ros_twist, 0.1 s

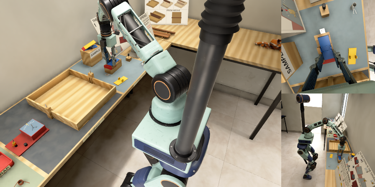R 552 -319 75, -2 -2 -100, -100 -1 2, 39. Base. Camera -118 492 732, 36 -65 -67, -87 -48 0

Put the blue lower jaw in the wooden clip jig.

twist: {linear: {x: -0.009, y: -0.003, z: -0.005}, angular: {x: 0.01, y: -0.02, z: 0.00}}
gripper: {position: 0.033}
cmd_vel: {linear: {x: 0.000, y: 0.000}, angular: {z: 0.00}}
